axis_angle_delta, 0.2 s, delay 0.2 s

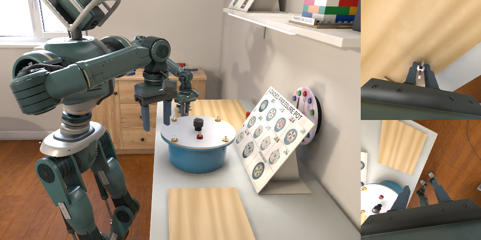R 444 -202 294, 0 0 -100, -51 -86 0, 58. L 256 531 24, -1 0 -100, -56 -83 1, 19. Base. Camera 787 -902 635, -33 86 -39, 93 37 1

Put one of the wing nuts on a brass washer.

left position: 0.2 -0.3 1.5; gripper: 0.0
base: 0.0 0.0 0.0
